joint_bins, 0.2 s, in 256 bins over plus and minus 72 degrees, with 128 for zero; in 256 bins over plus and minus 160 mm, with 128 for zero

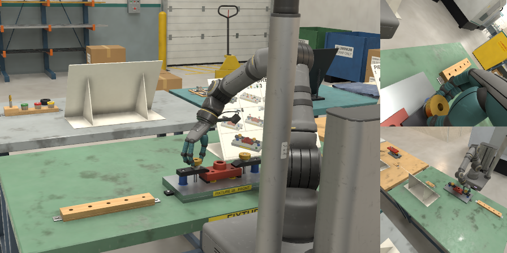R joints 31 21 34 105 26 69 -116, 413 84 94, 0 0 -100, -27 96 0, 27, tips 11 18 104, 20 58 105, 5 59 105. Torso joints 524. Base. Camera -764 694 578, 86 -43 -28, -44 -90 2

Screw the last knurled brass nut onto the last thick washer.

130 109 127 149 149 102 150 39 128 124 130 129 130 129 128 130 129 128 128 128 128
